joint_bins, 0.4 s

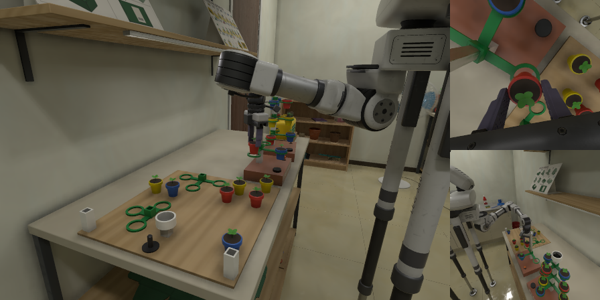R joints -35 104 91 124 79 82 45, 595 -185 162, 0 0 -100, -73 69 0, 49. Torso joints 643. Base. Camera 329 758 434, 37 -88 -30, -92 -39 1

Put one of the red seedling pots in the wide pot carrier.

130 121 141 129 141 120 125 108 128 128 128 128
